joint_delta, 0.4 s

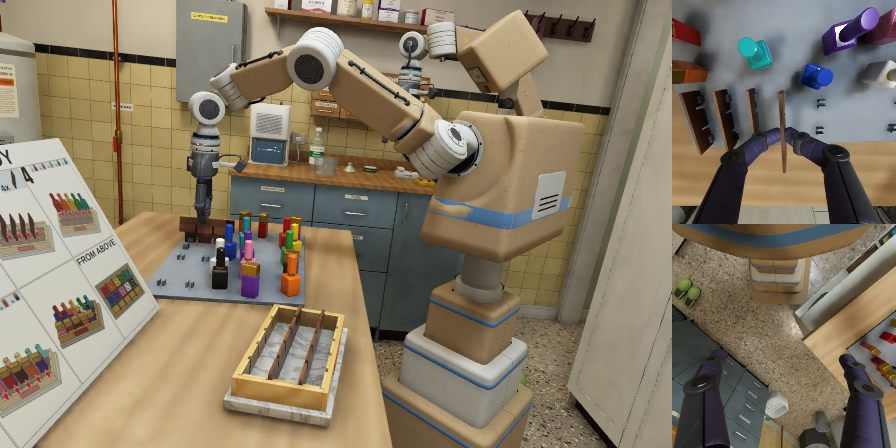R joints 162 -20 -115 72 -50 77 107, 279 50 1140, 0 0 -100, 0 100 0, 126, tips 0 -74 146, 0 74 147. L joints -41 140 2 70 -48 49 69, 407 576 942, 0 0 -100, -73 68 0, 0, tips 0 6 145, 0 -8 146. Torso joints 436. Base. Camera -418 1071 1223, 64 -72 -27, -73 -68 10

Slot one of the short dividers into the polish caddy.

R500499500499500500500500 L680498389572433533401500t500479487i500531480 B500500500
